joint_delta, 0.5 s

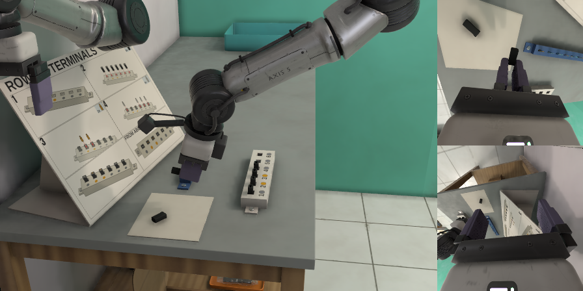R joints 22 -10 12 96 -15 -115 -14, 507 -246 265, 0 0 -100, 0 -100 0, 94. L joints 46 17 -103 82 66 -50 -17, 336 -13 74, -19 -29 -94, -98 -2 21, 12. Torso joints 581. Camera 1155 193 519, -89 -16 -42, -17 99 -2

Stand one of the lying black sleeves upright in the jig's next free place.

L378635634572734551742488
